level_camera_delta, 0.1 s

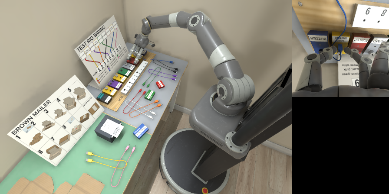R -62 914 1088, -29 95 5, -41 -7 -91, 21, tips 0 -23 176, 30 120 161, 0 21 178, -30 124 157. Base. Camera 1777, 0 82 58, 100 0 0

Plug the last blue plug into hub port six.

R503470499499500496501t500500500i500505495m500500500r500500500 B500500500
